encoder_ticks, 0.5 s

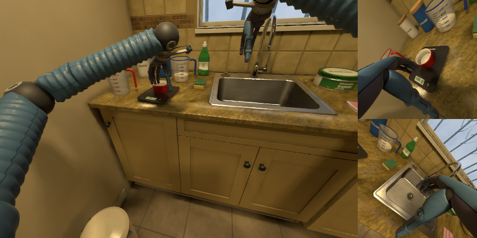R joints 111 28 -70 92 -112 98 -121, 804 -57 235, 0 0 -100, 100 0 0, 116, tips 15 -27 139, 23 111 142, 6 111 142, -11 111 137. L joints 104 45 -75 103 57 -114 94, 787 283 100, 1 0 -100, -66 -75 -1, 116, tips 15 27 139, 23 -110 143, 5 -110 142, -11 -111 138. Torso joints 220. Camera 160 26 361, 79 24 -56, 26 -96 -4
3314,2368,1252,3097,772,3161,666,116,15,-27,139,23,111,142,6,111,142,-11,111,137,3227,2561,1197,3217,2701,753,3115,116,15,27,139,23,-110,143,5,-110,142,-11,-111,138,220

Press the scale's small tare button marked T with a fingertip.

3314,2367,1252,3095,771,3160,666,116,15,-27,139,23,111,142,6,111,142,-11,111,137,3330,2573,1010,3300,2809,789,3313,116,15,27,139,23,-110,143,5,-111,142,-11,-112,138,220
